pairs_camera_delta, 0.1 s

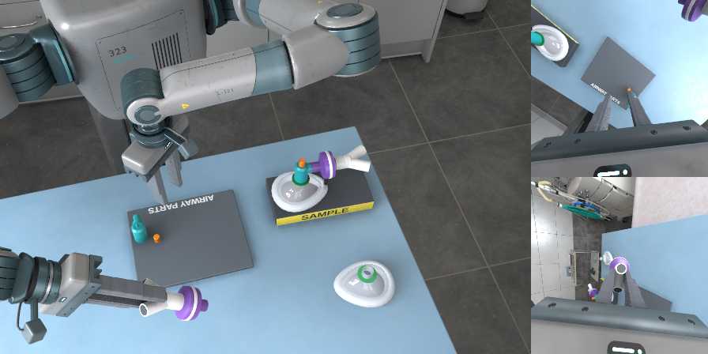R -185 200 1001, 79 24 56, -59 51 62, 21. L -185 23 1156, 1 57 82, -51 71 -49, 37. Camera 1145, 0 -58 -82

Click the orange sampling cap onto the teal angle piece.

R: position x=-1 y=+7 z=-5 rotation rx=-0.7 ry=+0.5 rz=-2.2 grip=-21 | L: position x=-29 y=+43 z=+48 rotation rx=-0.2 ry=-0.6 rz=-0.1
